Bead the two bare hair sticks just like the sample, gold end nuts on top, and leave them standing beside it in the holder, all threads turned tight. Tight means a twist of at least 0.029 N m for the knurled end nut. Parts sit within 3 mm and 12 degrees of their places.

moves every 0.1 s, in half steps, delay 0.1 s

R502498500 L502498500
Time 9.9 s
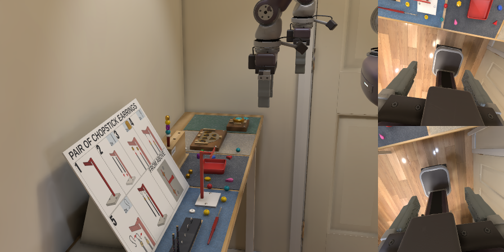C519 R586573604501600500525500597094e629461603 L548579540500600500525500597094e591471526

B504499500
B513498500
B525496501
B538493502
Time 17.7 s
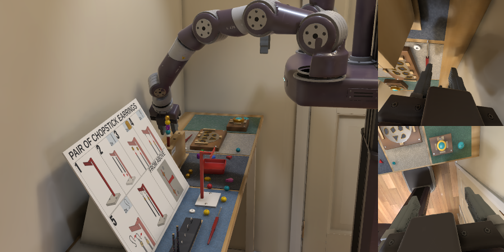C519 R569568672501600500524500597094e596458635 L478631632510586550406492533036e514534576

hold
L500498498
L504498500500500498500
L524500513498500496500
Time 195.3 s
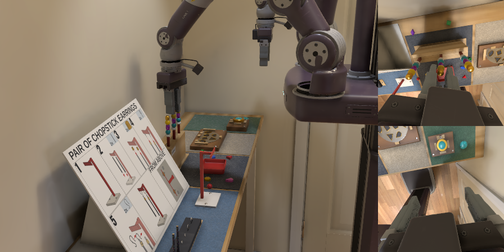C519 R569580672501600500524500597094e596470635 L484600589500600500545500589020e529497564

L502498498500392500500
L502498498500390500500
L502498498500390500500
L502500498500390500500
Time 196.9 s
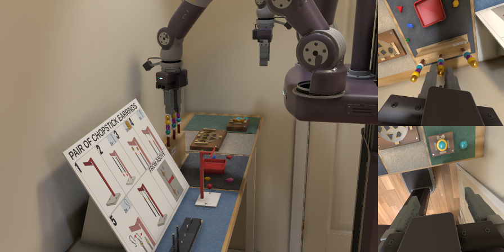C519 R569580672501600500524500597094e596470635 L484600589500600500435500424020e529497564

hold
hold
hold
L502498498500508500500
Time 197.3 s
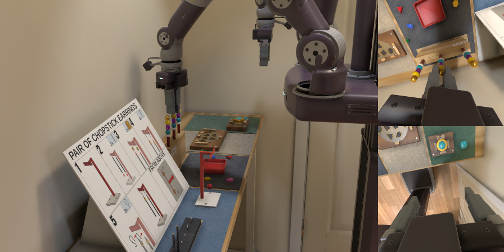C519 R569580672501600500524500597094e596470635 L484600589500600500434500425012e529497564

L502498498500546500500
L502498498500586500500
L502498498500606500500
L502498498500610500500
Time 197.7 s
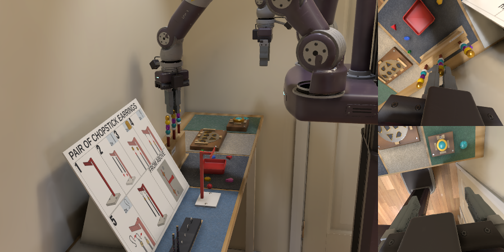C519 R569580672501600500524500597094e596470635 L484600589500600500408500460012e529497564

L502498498502610500500
L502498498502610500500
L502498498500610500500
L502498498500610500500
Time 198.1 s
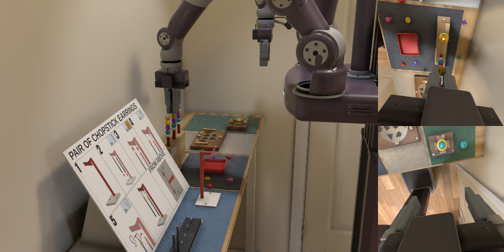C519 R569580672501600500524500597094e596470635 L484600589500600500409500542012e529497564

L502498498500610500500
L502498498500608500500
L502498498500610500500
L502498498500610500500
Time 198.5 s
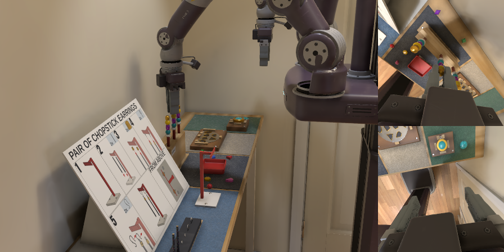C519 R569580672501600500524500597094e596470635 L484600589500600500461500592012e529497564

L502498498500610500500
L502498498498610500500
L502498498498610500500
L502498498500608500500
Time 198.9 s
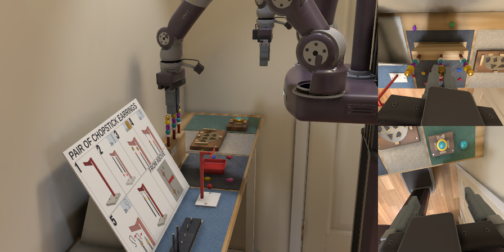C519 R569580672501600500524500597094e596470635 L484600589500600500551500586012e529497564

L502498498500610500500
L502498498500610500500
L502498498500610500500
L502498498500610502500
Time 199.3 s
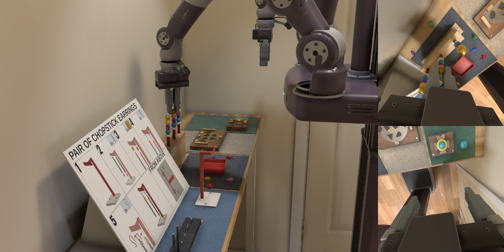C519 R569580672501600500524500597094e596470635 L484600589501600500598499520012e529497564

L502498498500610502500
L502498498500610500500
L502498498500610500500
L500498498500608500500
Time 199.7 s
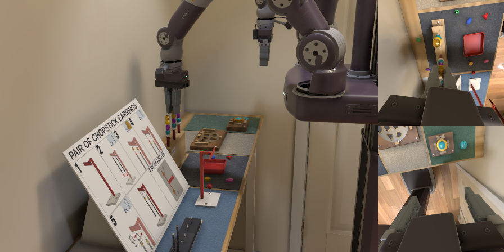C519 R569580672501600500524500597094e596470635 L484600589500600500586500449012e529497564

L502498498500610500500
L502498498500610502500
L502498498502610502500
L502498498500602500500
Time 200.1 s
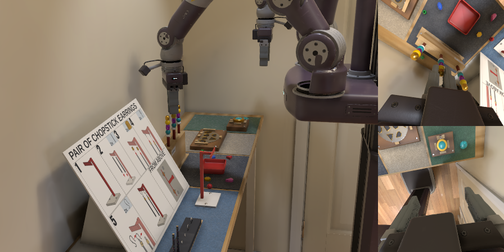C519 R569580672501600500524500597094e596470635 L484600589500600500510500401012e529497564

L500498498500564500500
hold
L502498498
hold
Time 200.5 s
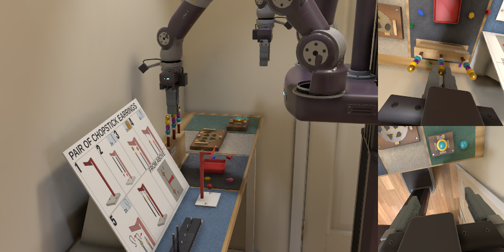C519 R569580672501600500524500597094e596470635 L484600589500600500472500404012e529497564

hold
hold
L502498498500500500510
L502498498500500500508
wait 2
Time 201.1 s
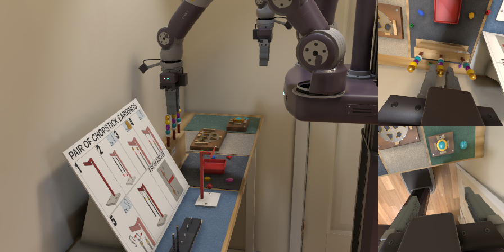C519 R569580672501600500524500597094e596470635 L484600589500600500472500404021e529497564

L502498498500476500500
L502498498500432500500
L502498498500400500500
L502498498500392500500
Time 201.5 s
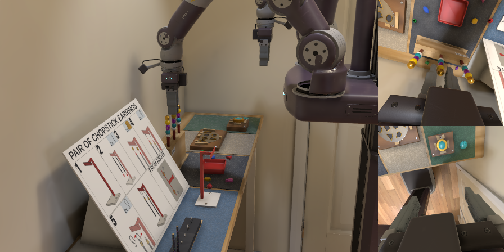C519 R569580672501600500524500597094e596470635 L484600589500600500496500400020e529497564

L502498498500390502500
L502498498500390502500
L502498498500390500500
L502498498500390498500
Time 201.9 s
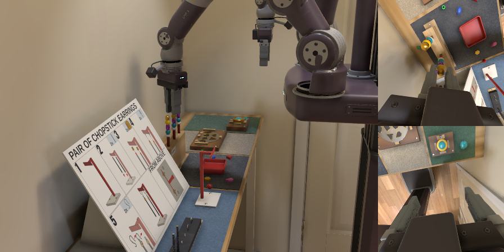C519 R569580672501600500524500597094e596470635 L484600589500600500570500429020e529497564

L502498500500390500500
L502498500500390500500
L502498498500392500500
L502498498500392500500
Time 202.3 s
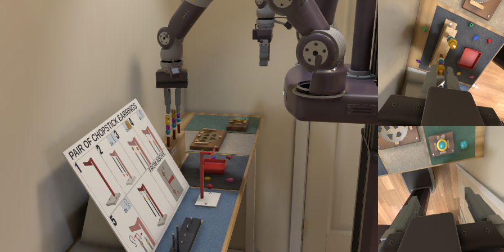C519 R569580672501600500524500597094e596470635 L484600589500600500600500505020e529497564

L502498498500390500500
L502500498500390500500
L502500498500392500500
L502498498502392500500
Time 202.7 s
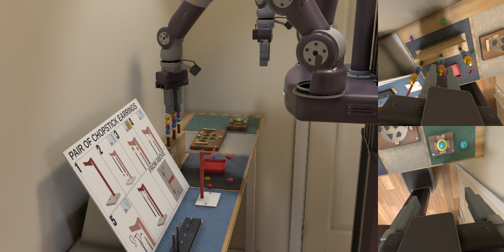C519 R569580672501600500524500597094e596470635 L484600589500600500571500571020e529497564

L502498498502390500500
L502498498500390500500
L502498498500390500500
L502498500500390500500
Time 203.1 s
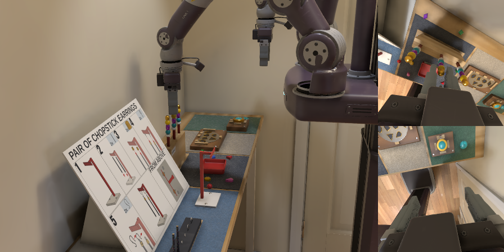C519 R569580672501600500524500597094e596470635 L484600589500600500485500599020e529497564

L502498498500390500500
L502498498500392500500
L502498498500390500500
L502498498500390500500
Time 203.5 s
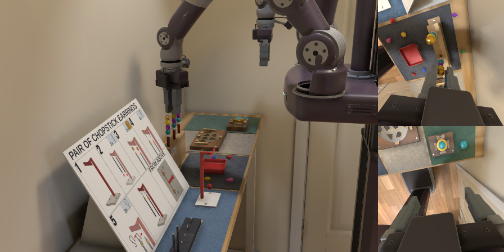C519 R569580672501600500524500597094e596470635 L484600589500600500417500556020e529497564

L502498498500390502500
L502498498500390502500
L502498500500392500500
L502498498500390500500
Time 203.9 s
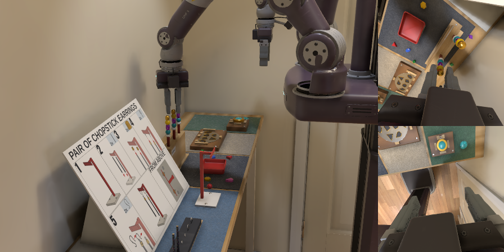C519 R569580672501600500524500597094e596470635 L484600589500600500401500485020e529497564

L502498498500416500500
L502498498500460500500
L502498498500490500500
hold
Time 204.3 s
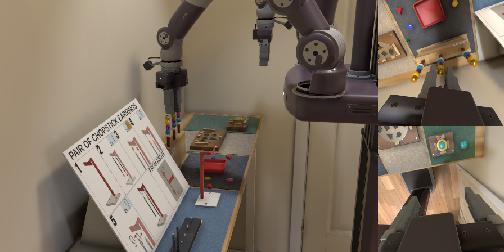C519 R569580672501600500524500597094e596470635 L484599589500600500434500425020e529497564

L502500498500500502480
hold
hold
hold
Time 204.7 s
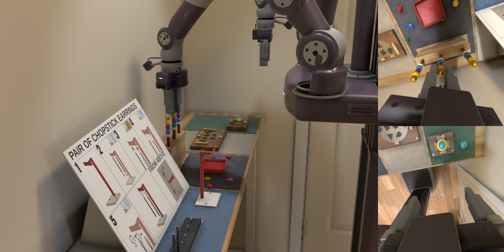C519 R569580672501600500524500597094e596470635 L484600589500600500434499425020e529497564

hold
hold
L502498498500526500500
L502498498500570500500
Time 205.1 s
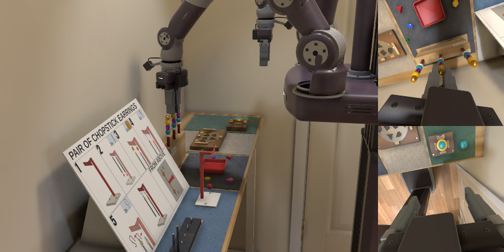C519 R569580672501600500524500597094e596470635 L484600589500600500434499425012e529497564

L502498498500600500500
L502498498500608500500
L502498498500608500500
L502498498500610500500
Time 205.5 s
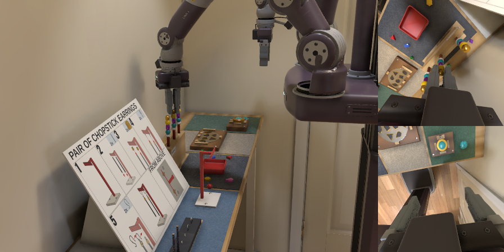C519 R569580672501600500524500597094e596470635 L484600589499600500402499481012e529497564

L502496498500610500500
L502496498500610500500
L502498498500610500500
L502498498500610500500
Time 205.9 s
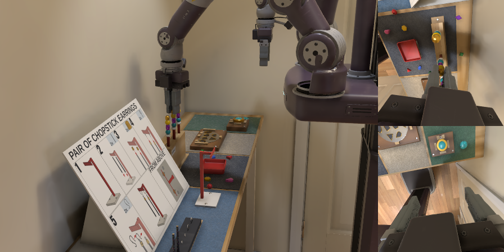C519 R569580672501600500524500597094e596470635 L484600589500600500420499560012e529497563

L502498498498610500500
L502498498498610500500
L502498498500610500500
L502498498500610500500
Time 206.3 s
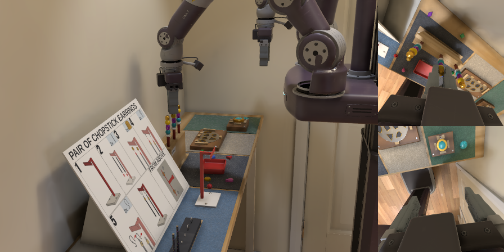C519 R569580672501600500524500597094e596470635 L484600589500600500491500600012e529497564

L502498498498610500500
L502498498498608500500
L502498498500610500500
L502498498500610500500
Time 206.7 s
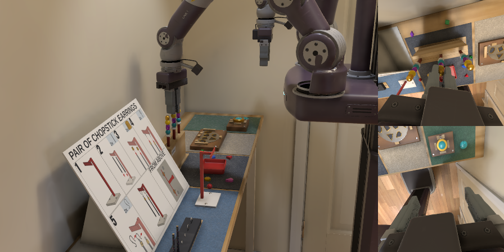C519 R569580672501600500524500597094e596470635 L484600589500600500568500574012e529497564

L502498498500610502500
L502498498500610502500
L502498498500610500500
L500498498500608500500
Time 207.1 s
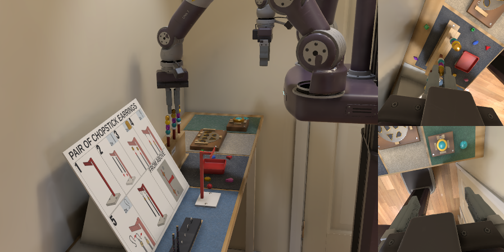C519 R569580672501600500524500597094e596470635 L484600589500600500600500498012e529497564

L500498498500610500500
L502498498500610500500
L502498498500610502500
L502498498502610502500
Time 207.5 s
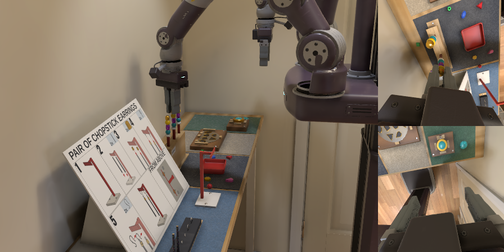C519 R569580672501600500524500597094e596470635 L484600589501600499566499425012e529498564

L502498498500608500500
L502498498500610500500
L502498498500584500500
L502498498500540500500
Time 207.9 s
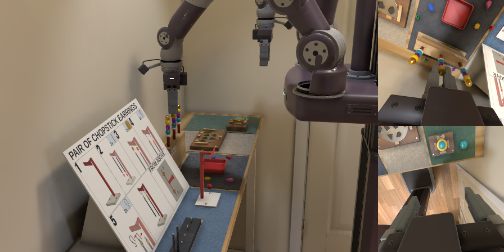C519 R569580672501600500524500597094e596470635 L484600589500600499489499401012e529497564

hold
hold
L502498498502500500510
L502498498502500500508
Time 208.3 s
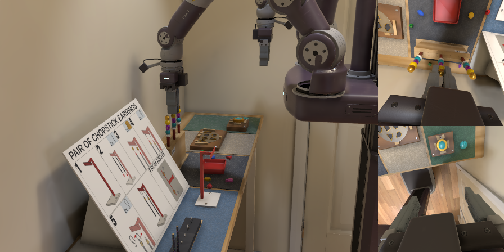C519 R569580672501600500524500597094e596470635 L484600589500600499471499404012e529497564

L502498498500500500500
hold
L502498498500492500500
L502498498500454500500
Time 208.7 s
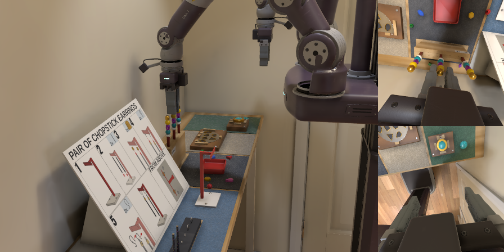C519 R569580672501600500524500597094e596470635 L484600589500600500471500404020e529497564

L502498498500412500500
L502500498500394500500
L502500498500390500500
L502498500500390500500
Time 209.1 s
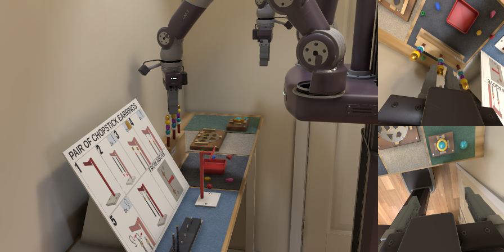C519 R569580672501600500524500597094e596470635 L484600589500600500525500403020e529497564

L502498500500390500500
L502498498500390500500
L502498498500390500500
L502498498500392500500
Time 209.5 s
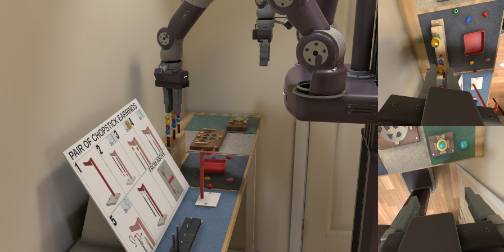C519 R569580672501600500524500597094e596470635 L484600589500600500584500446020e529498564

Re500502500 L502498498500392500500e496494502
L502498498500390500500
L502498498500390500500
L502498498500390500500
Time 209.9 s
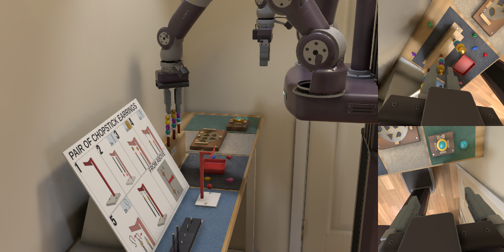C519 R569580672501600500524500597094e596470635 L484600589500600500594500535020e529497564

L502498498500390500500
L502498498500392500500
L502498498500392500500
L502498498502390500500
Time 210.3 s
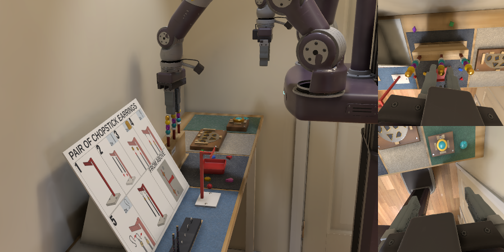C519 R569580672501600500524500597094e596470635 L484600589500600500537500593020e529497564

L502498498502390500500
L502498498500390500500
L502498500500390500500
L502498500500390500500
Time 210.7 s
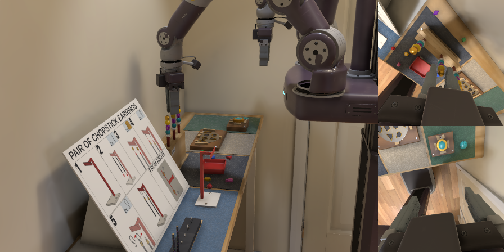C519 R569580672501600500524500597094e596470635 L484600589500600500465500594020e529497564

L502498498500392500500
L502498498500392502500
L502498498500390502500
L502498498500390500500
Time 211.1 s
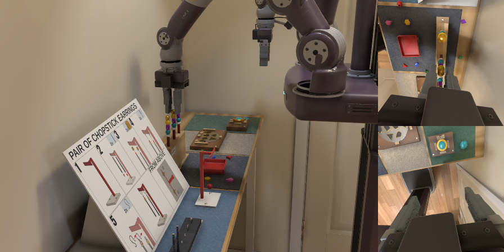C519 R569580672501600500524500597094e596470635 L484600589500600500404500527020e529497564

L502498498502392500500
L502498498500390500500
L502498498500396500500
L502498500500436502500
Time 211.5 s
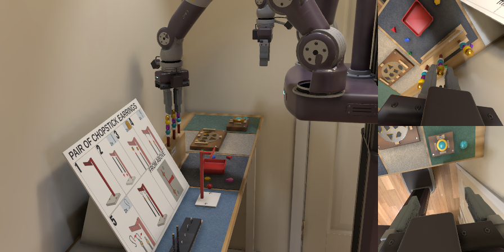C519 R569580672501600500524500597094e596470635 L484600589500600500410500456020e529497564

L502498500500478502500
hold
L502498498500502500480
hold
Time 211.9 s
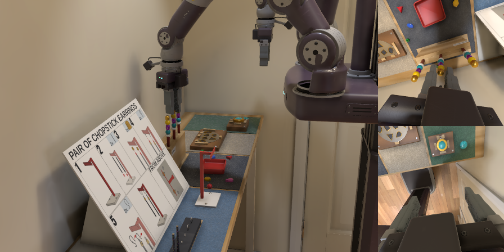C519 R569580672501600500524500597094e596470635 L484600589500600500434500425020e529497564

L502498498500500500500
hold
L502498498500508500500
L502498498500544500500
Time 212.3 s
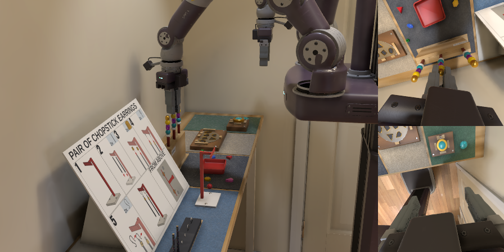C519 R569580672501600500524500597094e596470635 L484600589500600500433500426012e529497564

L502498498500580500500
L502498498500596500500
L502498498500602500500
L502498498500602500500
